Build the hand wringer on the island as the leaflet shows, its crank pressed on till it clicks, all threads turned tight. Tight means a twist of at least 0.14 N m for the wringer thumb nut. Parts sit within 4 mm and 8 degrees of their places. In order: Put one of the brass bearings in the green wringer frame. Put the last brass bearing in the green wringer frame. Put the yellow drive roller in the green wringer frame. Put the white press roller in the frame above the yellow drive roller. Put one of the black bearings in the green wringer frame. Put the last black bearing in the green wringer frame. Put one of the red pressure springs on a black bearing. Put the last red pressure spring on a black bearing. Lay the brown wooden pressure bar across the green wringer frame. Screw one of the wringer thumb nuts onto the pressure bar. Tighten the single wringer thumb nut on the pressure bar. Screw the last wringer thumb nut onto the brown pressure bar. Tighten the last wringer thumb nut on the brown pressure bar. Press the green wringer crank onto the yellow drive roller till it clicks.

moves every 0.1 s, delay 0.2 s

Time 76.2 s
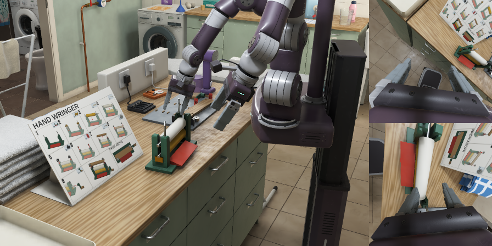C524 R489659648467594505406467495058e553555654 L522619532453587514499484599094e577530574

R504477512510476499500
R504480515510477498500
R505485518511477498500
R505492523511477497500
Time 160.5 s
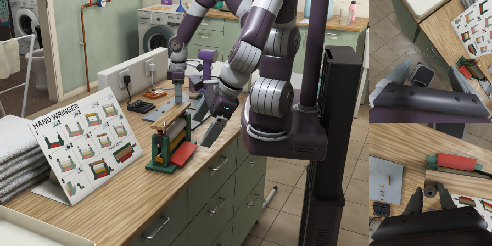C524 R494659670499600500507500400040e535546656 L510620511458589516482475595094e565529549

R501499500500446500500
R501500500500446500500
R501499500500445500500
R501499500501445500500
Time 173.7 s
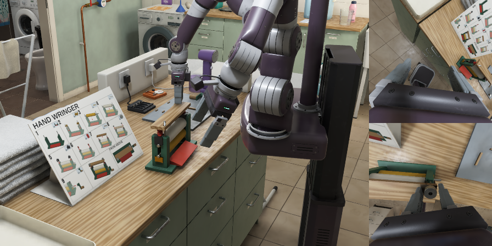C524 R495659670498600500508500600040e535547656 L510620511458589516482475595094e565530550

R501499500500452500500
R501499500500447500500
R501499500500446500500
R501499500500445500500
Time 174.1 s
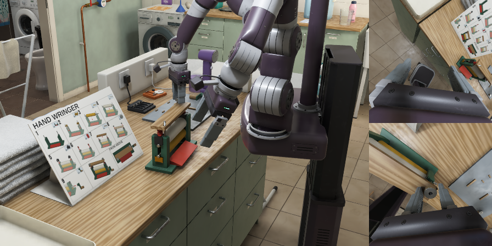C524 R494659670499600500450499587040e535547656 L510620511458589516482475595094e565530550

R501500500500445500500e497498501 Le500501500
R501500500500446500500
R500500500500446500500
R500499500500445500500
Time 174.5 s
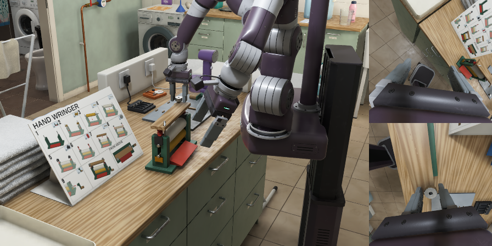C524 R495659670499600500402499522040e535547656 L510620511458589516482474595094e565530550

R501499500500445500500
R501499500500446500500
R501499500500446500500
R501499500500446500500
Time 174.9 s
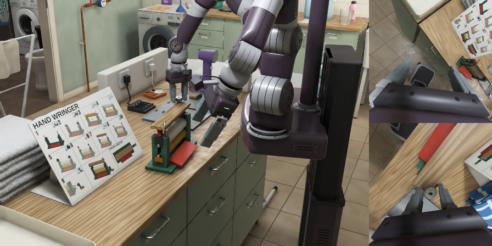C524 R494659670499600500418499443040e535547656 L510620511458589516482475595094e565530550

R501500500500446500500
R501500500501446500500
R501499500501445500500
R501499500500445500500
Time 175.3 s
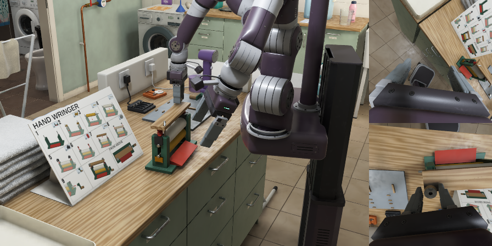C524 R494659670498600500485500401040e535547656 L510620511458589516482475595094e565530550

R501499500500446500500
R501499500501446500500
R500499500501446500500
R500500500500446500500
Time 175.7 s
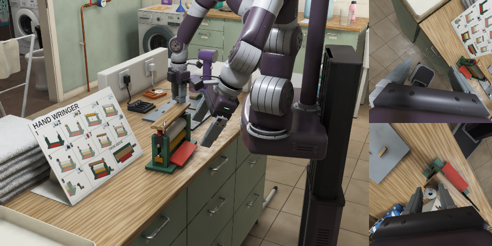C524 R495659670498600500562501422040e535547656 L510620511458589516482475595094e565530550

R501500500500446500500
R501499500500445500500
R501499500500445500500
R501499500501446500500
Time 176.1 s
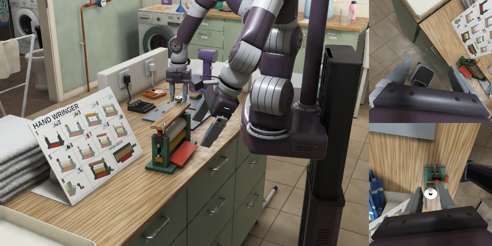C524 R494659670499600500600501492040e535547656 L510620511458589516482475595094e565530550

R501499500501447500500
R501499500500457500500
R501499500500470500500
R501500500500484500500
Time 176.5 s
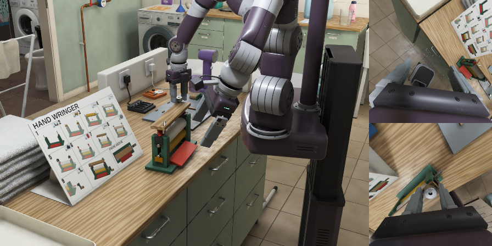C524 R494659670499600501575500566040e535547656 L510620511458589516482475595094e565530550

hold
hold
hold
R501499500500500500460
hold
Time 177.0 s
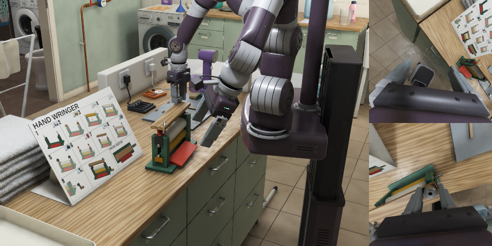C524 R494659670499600501560500580040e535547656 L510620511458589516482475595094e565530550

hold
hold
R501499500500506501500
R501499500500517501500
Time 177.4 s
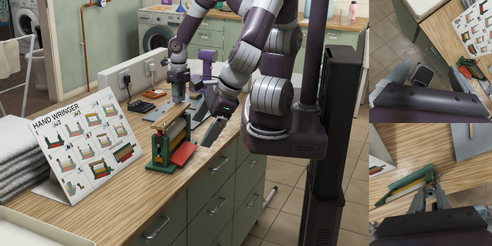C524 R494659670499600501560500580028e535547656 L510620511458589516482475595094e565530550

R501499500500531500500
R501499500499544500500
R501499500500551500500
R501499500500554500500
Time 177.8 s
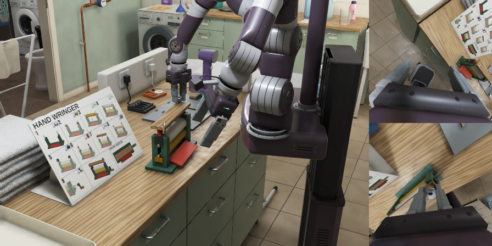C524 R494659670499600501584501555028e535547656 L510620511458589516482475595094e565530550

R501499500500555501500
R501499500500554500500
R501499500500554500500
R501499500500554501500
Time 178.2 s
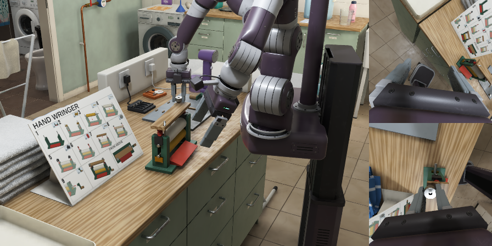C524 R494659670499600501597501477028e535547656 L510620511458589516482475595094e565530550

R501499500500554501500
R501499500500554501500
R501499500500555501500
R501499500500554501500
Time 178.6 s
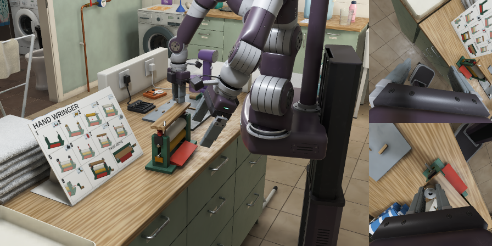C524 R494659670499600501550501413028e535547656 L510620511458589516482475595094e565530550

R501499500500554501500
R501499500500555500500
R501499500500555500500e497498501 Le500501500
R501499500500554501500
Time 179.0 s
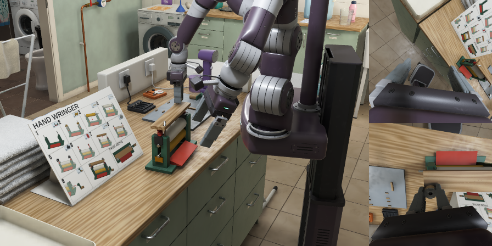C524 R494659670499600500471500404028e535547656 L510620511458589516482475595094e565530550

R501499500500554501500
R501499500500555500500
R501499500500554500500
R501499500500554501500
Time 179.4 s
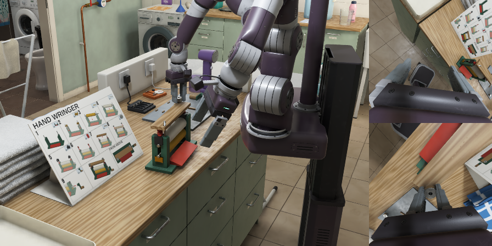C524 R494660670499600501410499456028e534547656 L510620511458589516482475595094e565530550

R501499500500555501500
R501499500500555501500
R501499500500554501500
R501499500500554501500
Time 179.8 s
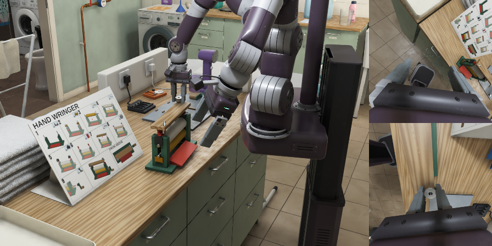C524 R494660670499600500407499536028e534547656 L510620511458589516482475595094e565530550

R501499500500555501500
R501499500500555501500
R501499500500548501500
R501499500500537500500
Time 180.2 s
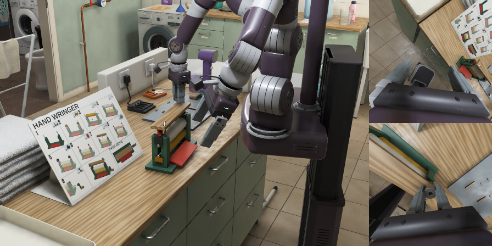C524 R494660670499600500463499593028e535547656 L510620511458589516482475595094e565530550

R501499500500524500512
hold
hold
R500499500500500500500
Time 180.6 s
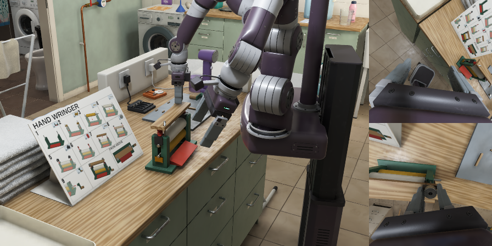C524 R494660670499600500510500599040e535547656 L510620511458589516482475595094e565530550

R500499500500494500500
R501500500500483500500
R501500500500470500500
R501499500500458500500
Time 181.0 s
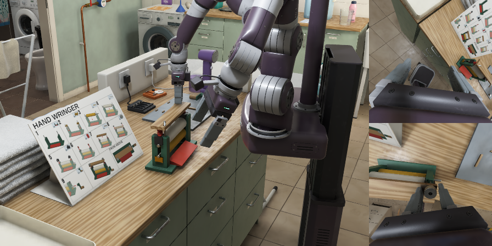C524 R494660670499600500504500600040e535547656 L510620511458589516482475595094e565530550

R501499500500450500500
R501499500500448500500
R501499500500448500500
R501499500500448500500
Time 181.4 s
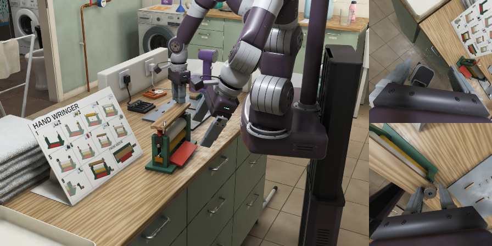C524 R494660670499600500443499582040e535547656 L510620511458589516482475595094e565530550

R501500500500447500500
R501500500500447500500
R501499500500447500500
R501499500500448500500
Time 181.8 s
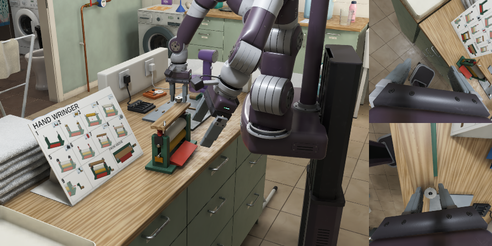C524 R494660670499600500401499517040e535547656 L510620511458589516482475595094e565530550

R501500500500448500500
R500500500500447500500
R500499500500448500500
R501499500500448500500
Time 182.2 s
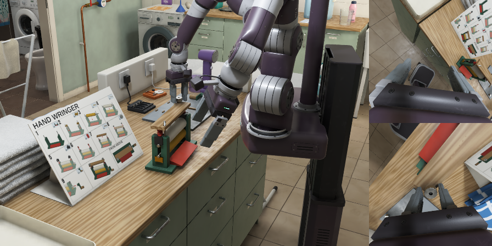C524 R494660670499600500419499442040e535547656 L510620511458589516482475595094e565530550

R501499500500448500500
R501499500501447500500
R501499500501453500500
R501499499500464500500
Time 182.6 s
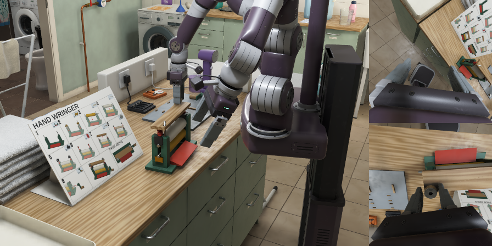C524 R494660671499600500484500401040e535547656 L510620511458589516482475595094e565530550

R501499500500478500500
R501500500500491500500
R501500500500498500500
hold
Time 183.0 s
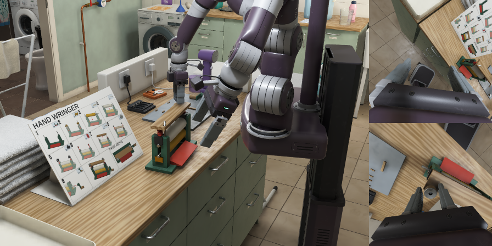C524 R494659670498600500530501405040e535547656 L510620511458589516482475595094e565530550

hold
R500499500500500500460
hold
hold
hold
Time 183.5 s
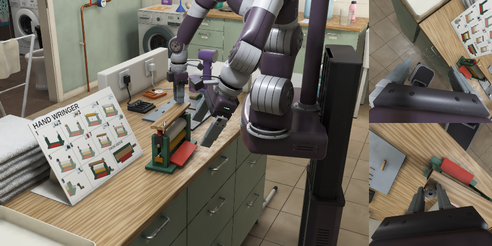C524 R494660670499600500531501405027e535547656 L510620511458589516482475595094e565530550

R501499500500507500500
R501499500500518500500
R501500500500531500500
R501500500500545500500
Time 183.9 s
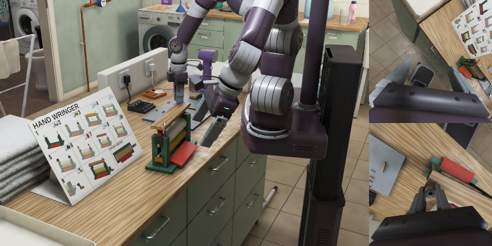C524 R494660670499600500523501403026e535547656 L510620511458589516482475595094e565530550

R501500500500553500500
R501500500500555500500
R501500500500556500500
R501500500500556501500
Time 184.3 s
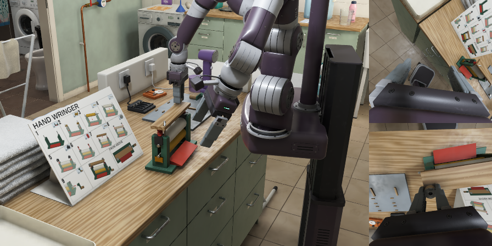C524 R494660670499600501457500410026e535548656 L510620511458589516482475595094e565530550

R501500500500556501500
R501500500500556500500
R501500500500549500500
R501500500500538501500
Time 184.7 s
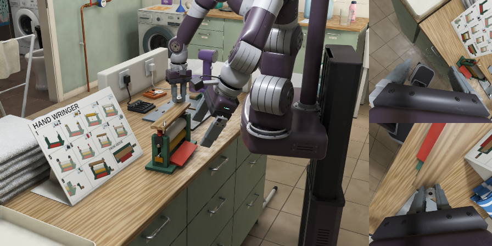C524 R494660670499600501404499473026e535548656 L510620511458589516482475595094e565530550

R501500500500525501500
hold
R501500500500502501500
hold
